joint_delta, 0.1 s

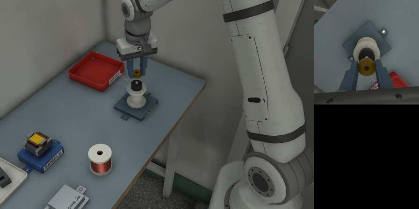R joints 35 28 104 0 48 -168, 489 -297 144, -1 0 -100, 73 69 -1, 29. Torso joints 484. Base. Camera 188 480 821, 20 -69 -70, -94 -33 5

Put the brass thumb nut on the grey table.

R474494510501496660471 B500500500
